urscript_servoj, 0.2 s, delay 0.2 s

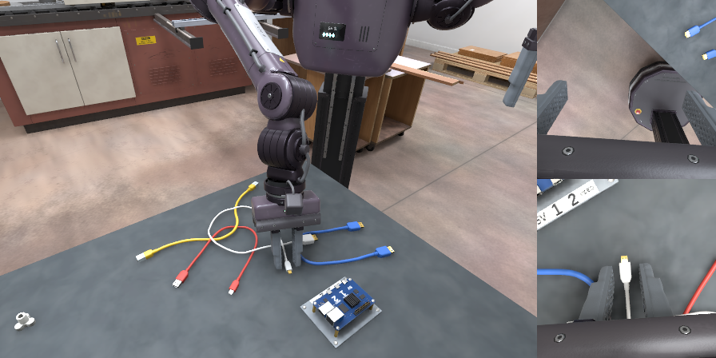R joints 98 4 -126 63 -46 11 128, 641 -5 17, 27 15 -95, 48 -88 0, 24. L joints -33 146 36 81 -84 45 118, 524 326 315, 0 0 -100, 0 -100 0, 110. Torso joints 727. Camera 1029 74 480, -78 -23 -58, -30 95 1
servoj([1.7055, 0.0702, -2.1937, 1.1022, -0.8010, 0.1996, 2.2387]) # right
rq_move(200) # right
servoj([-0.5803, 2.5549, 0.6338, 1.4214, -1.4707, 0.7929, 2.0591]) # left
rq_move(0) # left
set_torso([0.727])

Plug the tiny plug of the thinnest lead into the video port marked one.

servoj([1.6826, 0.0676, -2.1792, 1.0837, -0.8075, 0.1855, 2.2208]) # right
servoj([-0.5835, 2.5504, 0.6350, 1.4271, -1.4650, 0.7871, 2.0650]) # left
set_torso([0.730])
